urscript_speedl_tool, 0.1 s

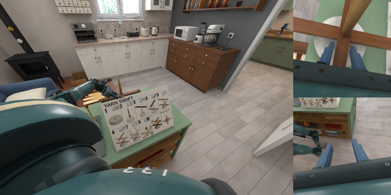R 599 276 80, -54 68 50, 69 0 73, 48. L -250 521 639, 58 76 28, 43 0 -90, 40. Base. Head 34 40. Camera 622, 0 64 77, 100 0 0

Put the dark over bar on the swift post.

speedl(in_tool([0.000, 0.000, 0.000, 0.00, 0.00, 0.00]), a=5) # right
rq_move(145) # right
speedl(in_tool([0.000, 0.000, 0.000, 0.00, 0.00, 0.00]), a=5) # left
rq_move(143) # left
set_base([0.000, 0.000, 0.00])
set_head([0.00, 0.00])
